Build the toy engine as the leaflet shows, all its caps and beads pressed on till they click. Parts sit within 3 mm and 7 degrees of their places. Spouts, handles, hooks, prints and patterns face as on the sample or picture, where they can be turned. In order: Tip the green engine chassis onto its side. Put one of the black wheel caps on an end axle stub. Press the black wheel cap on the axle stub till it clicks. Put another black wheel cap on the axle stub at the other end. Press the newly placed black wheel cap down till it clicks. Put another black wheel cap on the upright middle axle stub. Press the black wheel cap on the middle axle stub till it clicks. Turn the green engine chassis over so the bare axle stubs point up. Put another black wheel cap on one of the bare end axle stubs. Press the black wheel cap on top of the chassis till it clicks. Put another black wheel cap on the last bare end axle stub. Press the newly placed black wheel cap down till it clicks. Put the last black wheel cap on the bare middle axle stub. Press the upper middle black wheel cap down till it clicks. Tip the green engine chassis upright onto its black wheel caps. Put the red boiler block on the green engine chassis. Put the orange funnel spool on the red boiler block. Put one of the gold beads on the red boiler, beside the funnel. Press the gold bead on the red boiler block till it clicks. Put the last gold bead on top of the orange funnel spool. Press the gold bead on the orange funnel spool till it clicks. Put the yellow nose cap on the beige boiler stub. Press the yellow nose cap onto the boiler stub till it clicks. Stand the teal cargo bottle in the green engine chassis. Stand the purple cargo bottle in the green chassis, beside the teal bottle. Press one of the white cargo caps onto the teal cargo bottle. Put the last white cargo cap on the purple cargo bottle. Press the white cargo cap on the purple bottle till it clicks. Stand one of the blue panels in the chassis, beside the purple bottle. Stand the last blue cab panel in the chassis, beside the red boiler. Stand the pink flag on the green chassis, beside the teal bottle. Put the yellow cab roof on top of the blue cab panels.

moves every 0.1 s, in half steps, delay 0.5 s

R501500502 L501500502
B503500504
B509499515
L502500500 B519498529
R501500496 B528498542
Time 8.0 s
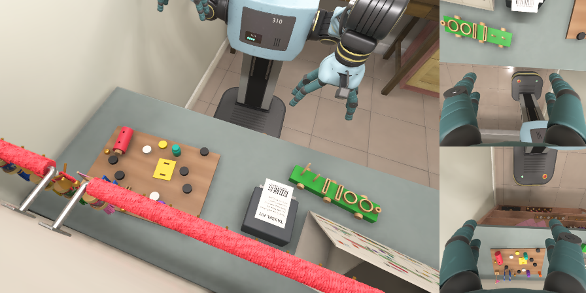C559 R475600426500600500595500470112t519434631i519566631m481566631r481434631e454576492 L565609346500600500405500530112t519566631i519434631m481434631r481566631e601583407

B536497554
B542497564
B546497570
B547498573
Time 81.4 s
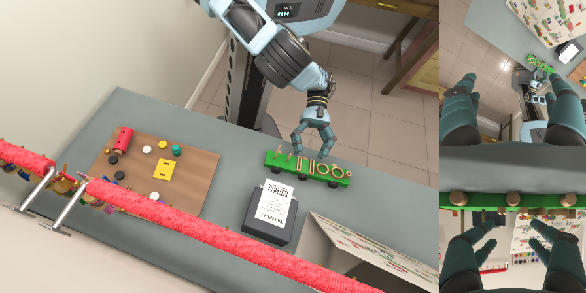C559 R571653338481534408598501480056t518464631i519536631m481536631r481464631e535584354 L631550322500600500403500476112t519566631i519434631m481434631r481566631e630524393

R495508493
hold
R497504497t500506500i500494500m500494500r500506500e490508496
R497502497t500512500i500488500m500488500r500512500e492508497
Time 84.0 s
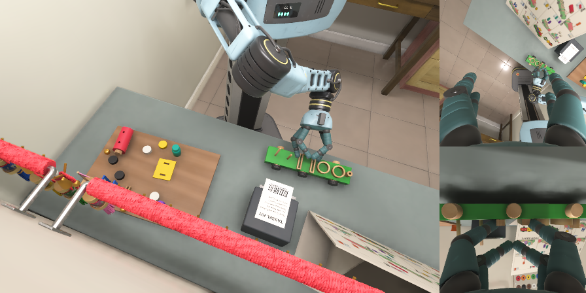C559 R570653335485564425598498480045t518470631i519531631m481507625r481493625e519582345 L631550322500600500403500476112t519566631i519434631m481434631r481566631e630524393

R487508445586500472500m500501500
R485516441586500472500
R483522442584500473500m500500501r500501499
R486526449577500476500m500499500
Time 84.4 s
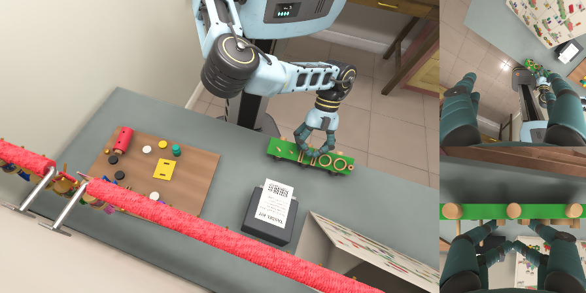C559 R571651335495592461598496479045t518470631i519532631m481507625r481493625e502579341 L631550322500600500403500476112t519566631i519434631m481434631r481566631e630523393

R488526459565500481500
R492518475544500485500
R496510489
hold
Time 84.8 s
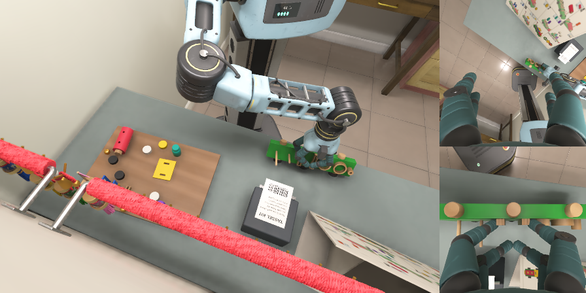C559 R569653328508599507597494476045t518470631i519531631m481508625r481493626e491584341 L631550322500600500403500476112t519566631i519434631m481434631r481566631e630523393

hold
hold
hold
Rt500513497i500480495r500499500
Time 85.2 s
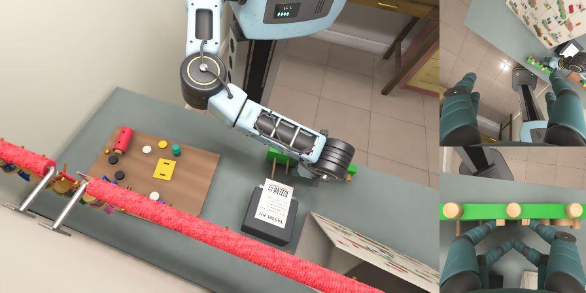C559 R568656323517592535596492474045t518470631i519531631m481508625r481493625e494590342 L631550321500600500403500476112t519566631i519434631m481434631r481566631e630523393

R498498501501500502500t500504499i500493499m500499500r500499500
R498498501t500499500i500501500m500501500
Rt500497500i500503500m500504500r500497500
R498496501t500495500i500505500m500506501r500495501
R499492498500502500500t500491500i500508500m500521504r500480504
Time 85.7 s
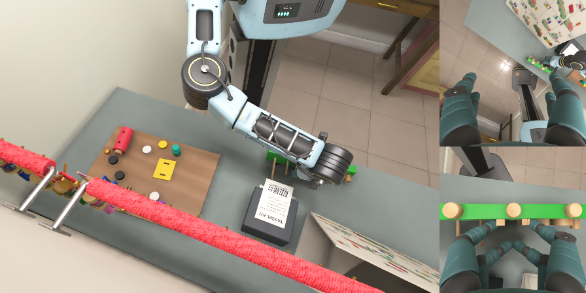C559 R568657323517592536596492474045t518470631i519531631m481508625r481493625e494590343 L631550322500600500403500476112t519566631i519434631m481434631r481566631e630523393

R498470494499508503500t500494500m500522505r500478505
R494444491500516506500t501500500m500519504r500480504
R486410493501534514500t500503500i500502500m500512502r500487502e479454491
R474392495503554523500t500506500i500494500m500497501r500502501e470438488
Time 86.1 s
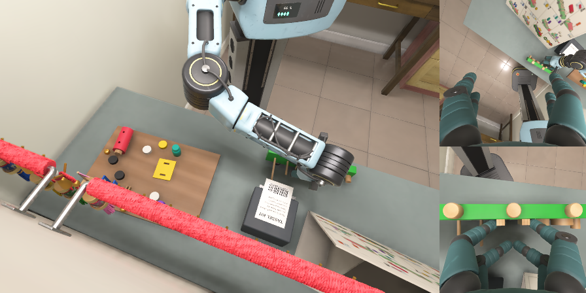C559 R567656323516592536596493474050t518468631i519534631m481509625r481491625e494590343 L631550322500600500403500476112t519566631i519434631m481434631r481566631e630523393

R454404499504568526500t500511500i500488500m500496501r500504501e448446495
R432434501504578526500t500507500i500488500e428460503
R409466504506582526500t500505500i500489500m500497500r500504500e410474512
R391490507506584526500t500503500i500495500
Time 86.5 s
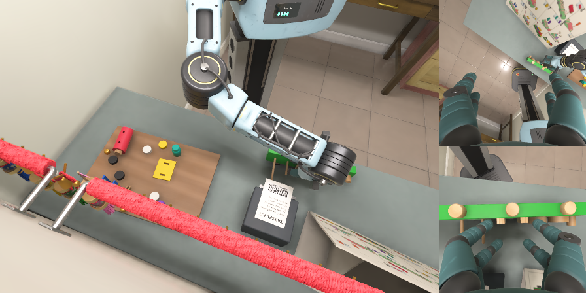C559 R567651321517592535595495469062t519462631i519541631m481530630r481470630e493587342 L631550321500600500403500476112t519566631i519434631m481434631r481566631e630523393

R379504509506586526500t500502500m500497499r500503499
R373510510506586526500t500506499i500492498m500490498r500509498
R370514508506586526500t500502500i500496499m500496500r500504500
R370516508506586526500t500500501i500499500m500501501r500499501
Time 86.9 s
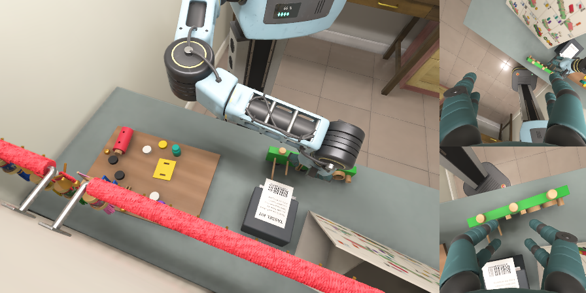C559 R560638321516594530577507437043t519472631i519531631m481528631r481472631e482579342 L631550322500600500403500476112t519566631i519434631m481434631r481566631e630524393

R370516508504586526500t500498501
R370516508504586526500e420490558
R370516508504586526500m500502500r500498500e427486559
R369516507504586526500
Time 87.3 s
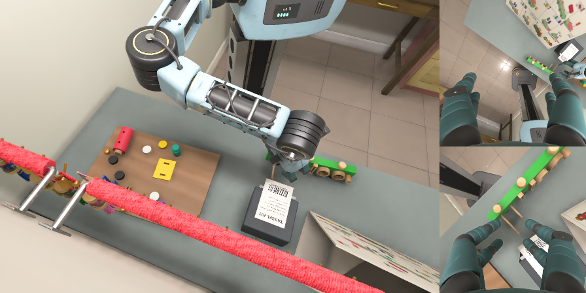C559 R541638321517595525539517410033t519476630i519525631m481522630r481478630e464578348 L631550321500600500403500476112t519566631i519434631m481434631r481566631e630524393

R370516508506586526500
R370516508505586524500
R370516508504588520500
R370516508500588517500
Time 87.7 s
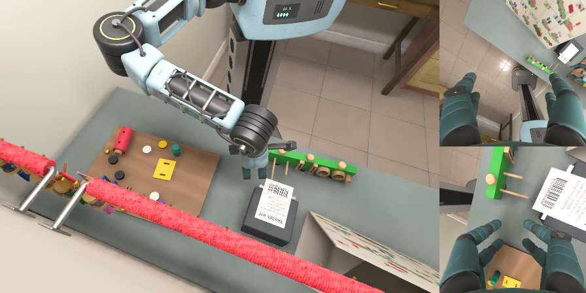C559 R521641322514597520491522403034t519474631i519525631m481525631r481475631e450576357 L631550321500600500403500476112t519566631i519434631m481434631r481566631e630524393

R370516508499588513500
R370514508497588514500
R370514508497588514500
R370514508497588514500
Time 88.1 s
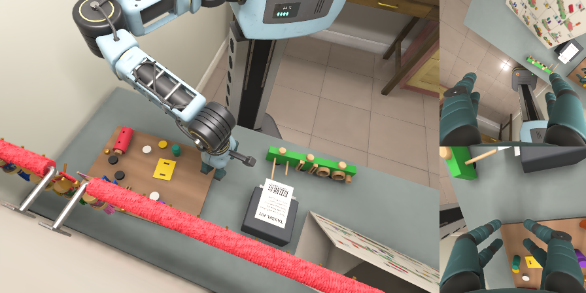C559 R500643323510598517445520419034t519474631i519525631m481525631r481475631e440575368 L631550321500600500403500476112t519566631i519434631m481434631r481566631e630524393

R372514508498590512500
R372516508498588512500
R372514508498588512500
R372514508497588514500
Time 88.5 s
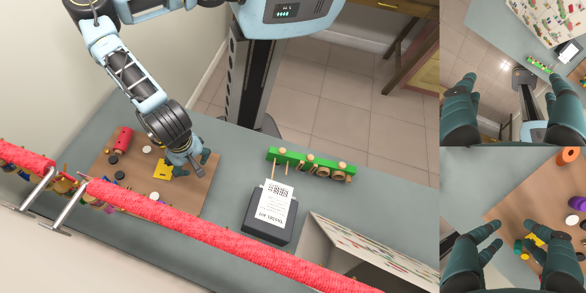C559 R479646323510599512412514454035t519474631i519525631m481526631r481475631e432574381 L630550322500600500403500476112t519566631i519434631m481434631r481566631e630524393

R376514508497590514500
R387514508496586512500
R406516507497570510500
R425518506498548507500e499506509 Le499502498
